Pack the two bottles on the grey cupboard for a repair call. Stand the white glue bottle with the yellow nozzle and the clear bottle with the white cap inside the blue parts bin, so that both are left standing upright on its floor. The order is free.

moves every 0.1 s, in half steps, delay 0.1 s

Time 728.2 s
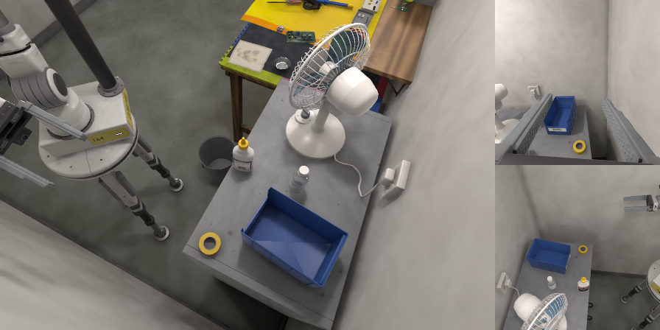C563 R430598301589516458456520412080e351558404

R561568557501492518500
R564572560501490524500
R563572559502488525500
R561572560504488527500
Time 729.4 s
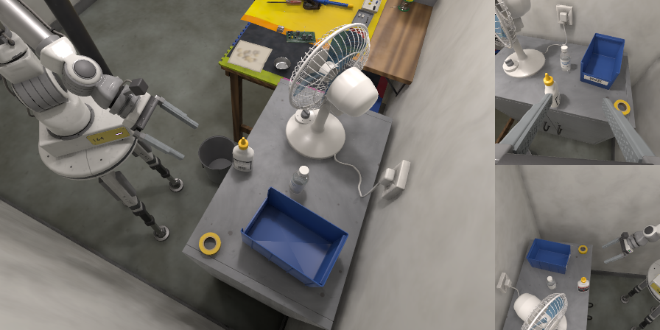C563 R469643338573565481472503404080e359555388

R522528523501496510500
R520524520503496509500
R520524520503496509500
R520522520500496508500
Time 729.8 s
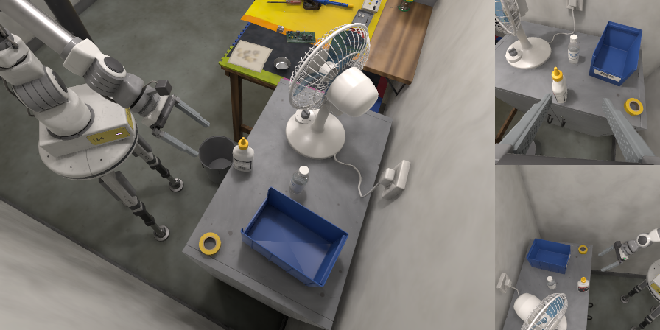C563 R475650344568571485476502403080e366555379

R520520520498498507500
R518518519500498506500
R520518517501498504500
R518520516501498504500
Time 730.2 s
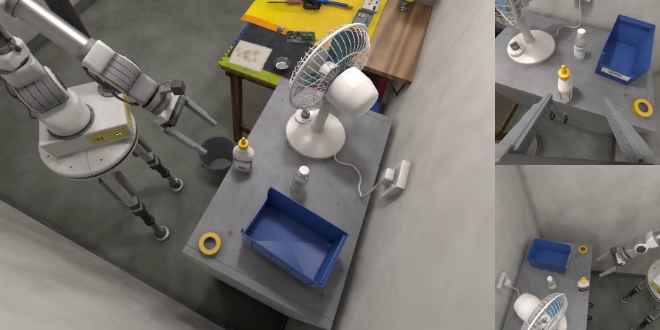C563 R478653347566574486477501403080e369555375

R517520517500498506500
R515518516500498506500
R517518517500498506500
R521524519500498506500
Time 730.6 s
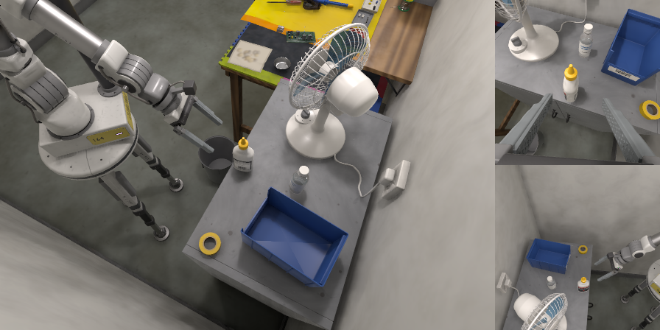C563 R482657351563576487479500402080e375556374

R525528523500498506500
R517520517
hold
R500500500500500500500
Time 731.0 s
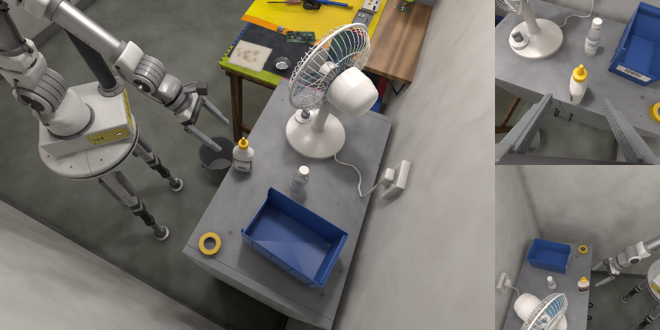C563 R485662354561578487480500402080e382558377

hold
R503502500
R510516499
R523532495
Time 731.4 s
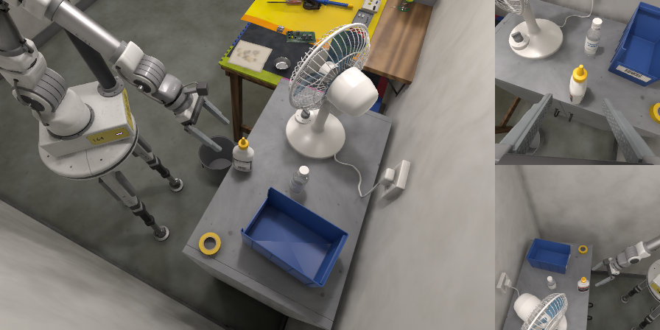C563 R486662354561578488480500402080e382558376

R538550491501502501500
R548562489
R550564491
R544560491
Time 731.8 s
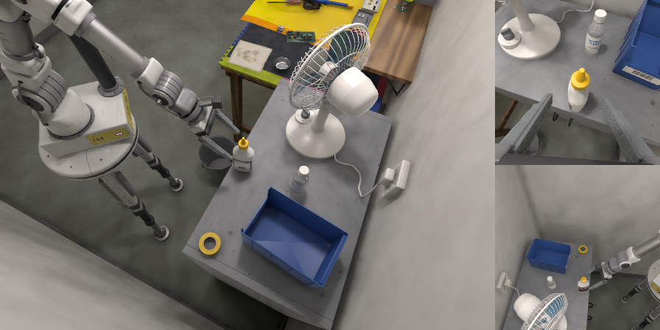C563 R495675352560579488479500402080e398564373

R535548491
R526534495
R514516497
hold
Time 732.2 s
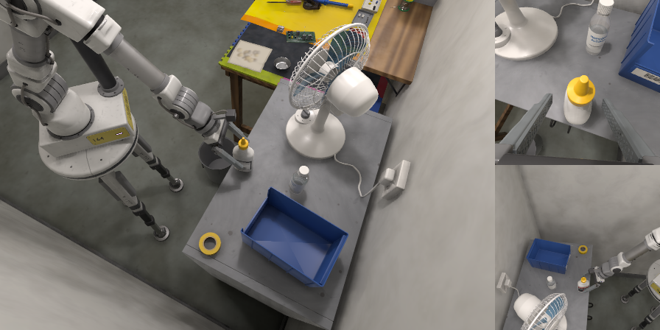C563 R501683351560579488479500402080e406568370

hold
R499500501499500499460
R500500500500500500460
R500500500500500500460
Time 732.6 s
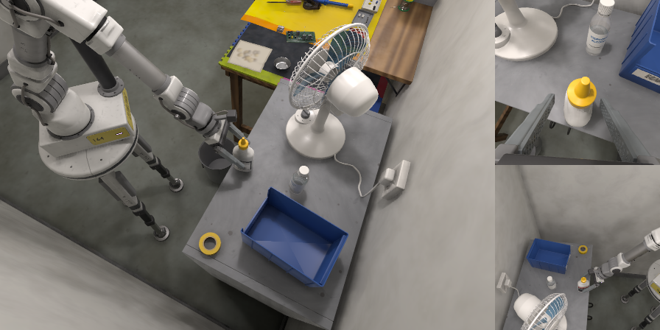C563 R501683351560579487479500402058e407569370

R499500499500500500460
R499502501500500500460
R500502500500500500490
R500502500500500500490
R500502500500500500490
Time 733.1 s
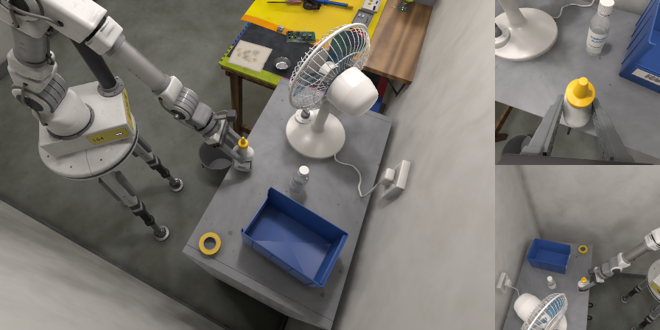C563 R501682351560579487479500402041e407569370

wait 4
R506482494500500500508
R514460486
R533436471499502499500
R546424461499504499500e498496524
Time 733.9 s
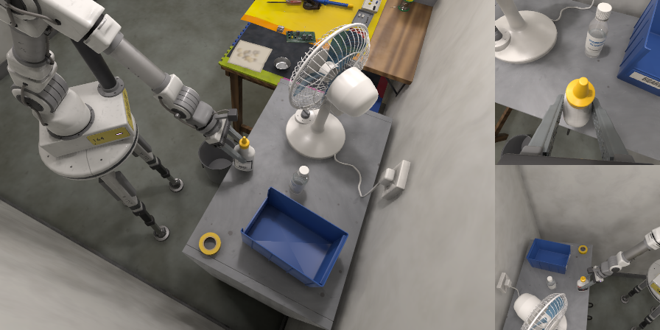C563 R503677349560579487479500402041e405568370

R554416453500508500500e509502538
R557412453500510500500e519508543
R556412448499512499500e526514539
R556416448499512499500e532520525
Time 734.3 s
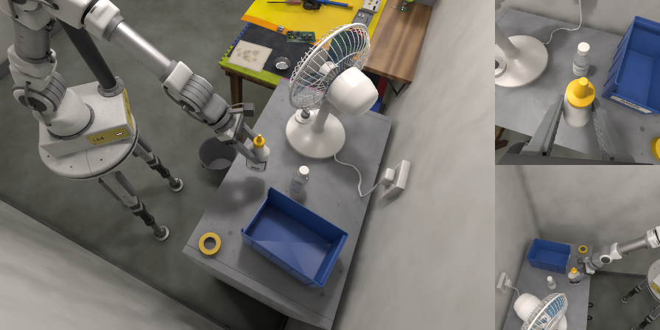C563 R514660339559579484473500404041e408569378

R556424437499512499500e537526503
R553436423499512499500e544534485
R548458406500514497500
R541478396500514497500
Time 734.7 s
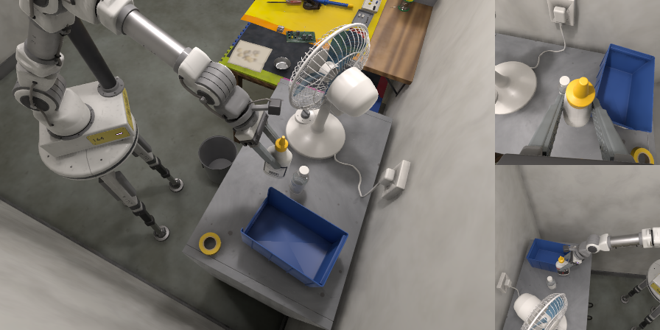C563 R526646325557579479465500406041e417576376

R536496390499512499500
R530506393499510499500
R527512393499510499500
R526510394499510499500
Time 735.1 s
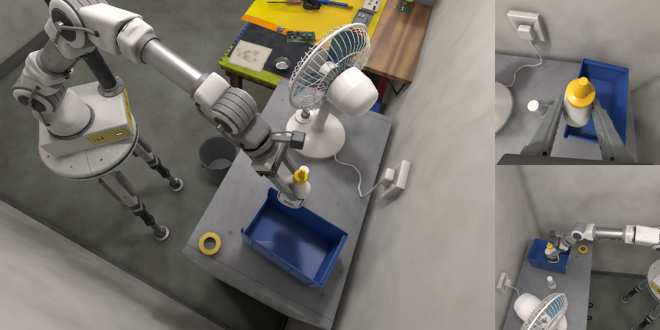C563 R532645305555579474458500409041e425585367

R522508414
R516504437500504497500
R509500469
hold
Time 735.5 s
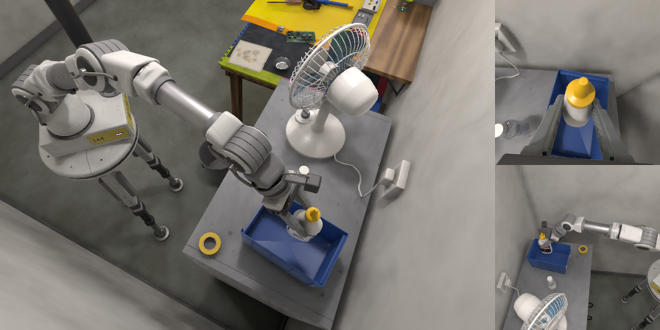C563 R537648287554579471453500412041e432600353

R501496501
hold
hold
R503520497
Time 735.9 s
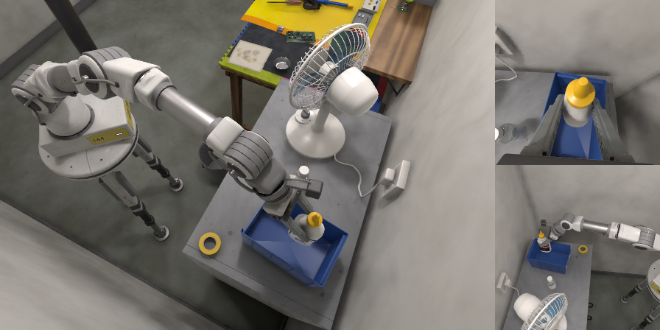C563 R537648285555579471453500412041e432601352

R507546496
R513572493
R516584493
R517588492
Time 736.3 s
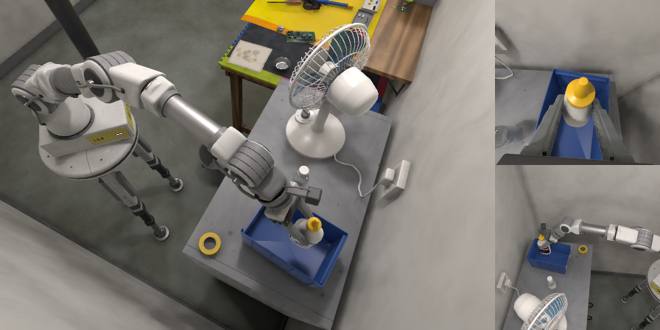C563 R539658284555579471453500412041e435606351

R514588492
R511580495
R507564496
R504546499
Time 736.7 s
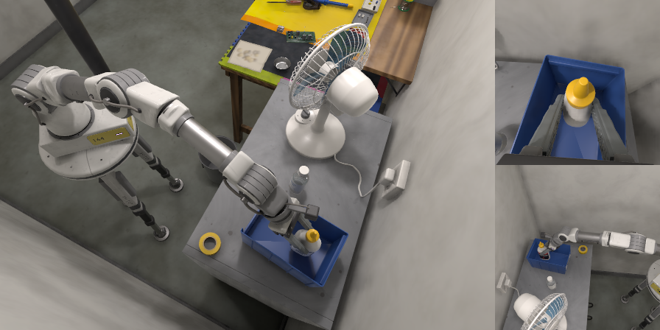C563 R542676283555579471453500412041e438615349

R501528499
R499512499
hold
hold
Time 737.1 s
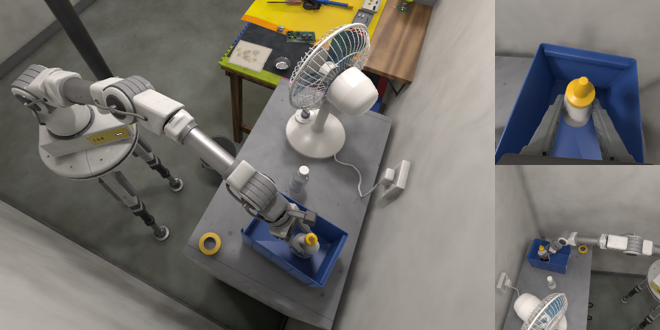C563 R543681283555578471453500412041e438617349

hold
R500504500500500503521
hold
hold
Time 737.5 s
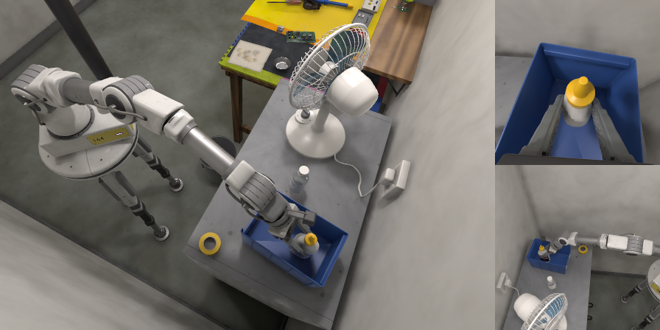C563 R543682282554579471453500412055e439618348

hold
hold
hold
R487480507
R474462514
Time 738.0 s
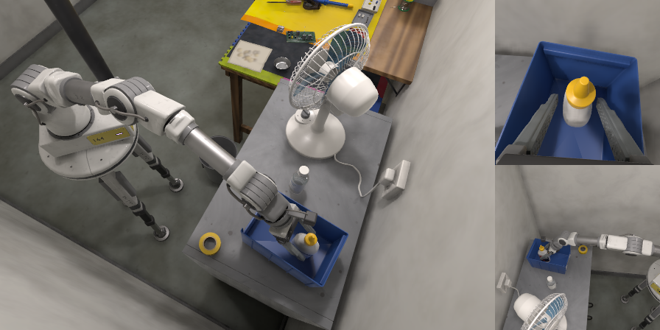C563 R542682283554579471453500412062e438615349

R460440525
R454434533500500500518
R454428553503498503500
R461436574504496507500
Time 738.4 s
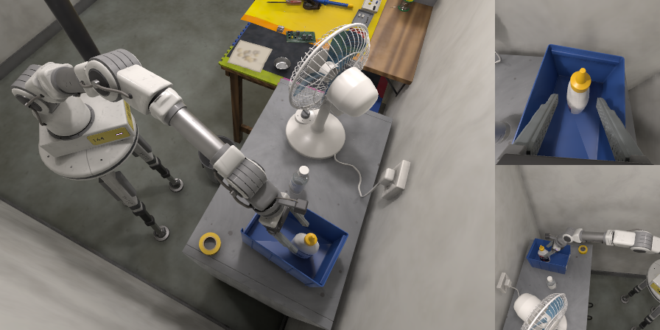C563 R534669288555579471453500412075e431597357

R477456594505496511500
R494474609505494514500
R508494615507492516500
R514504615507492516500e512502558
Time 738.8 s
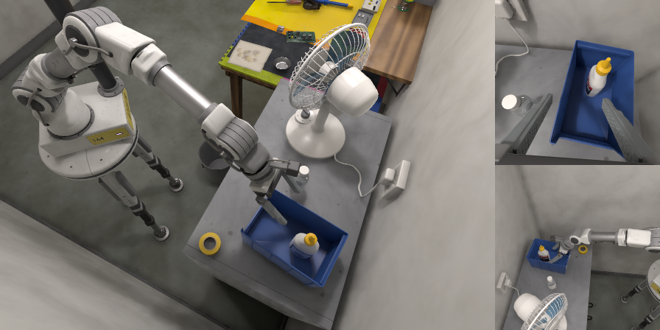C563 R530661306550583475456500410080e428589367

R517512615507492516500e519514560
R520520606507492513500e518520553
R516530577504494510500e518524538
R513532545503498506500e518526527
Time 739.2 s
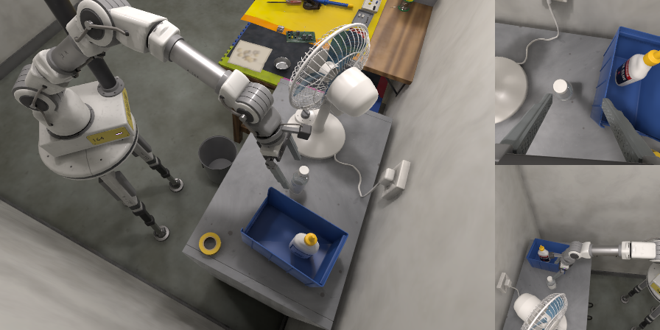C563 R533663329543589482462500408080e431591378

R508524520e513518516
hold
hold
hold
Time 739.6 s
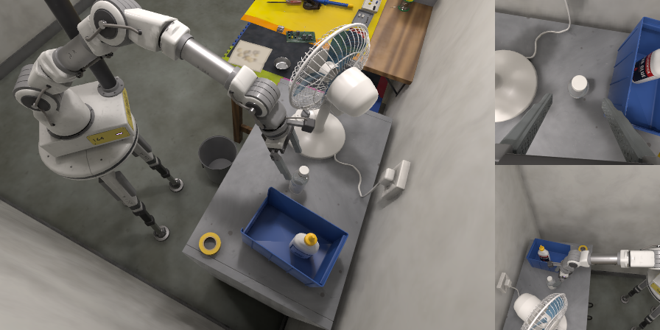C563 R535668335541590484462500407080e434594382

R510524496
R521550490
R533572485
R536578485
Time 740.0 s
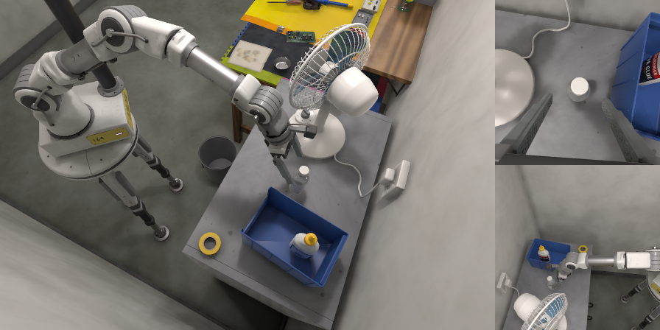C563 R538675334540590484462500407080e436598381

R530566488
R523548492
R511522495
hold
